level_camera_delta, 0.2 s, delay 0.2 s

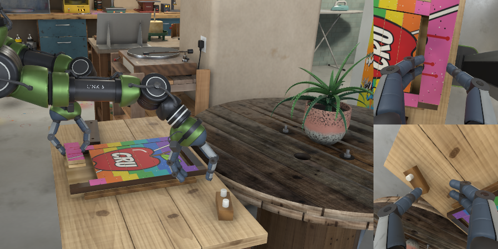R 35 478 898, 19 98 0, -93 18 33, 53, tips 0 -36 145, 12 34 147, -12 34 147. L -325 499 1081, 21 90 -38, -91 3 -42, 38, tips 0 26 144, 12 -28 147, -12 -30 147. Base. Camera 1356, 1 36 93, 100 -3 0

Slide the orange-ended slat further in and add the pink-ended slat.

R566507463499484488501t500500500i500499500m500500500 L500500500500500500485t500468486i500529489m500529490 B500500500
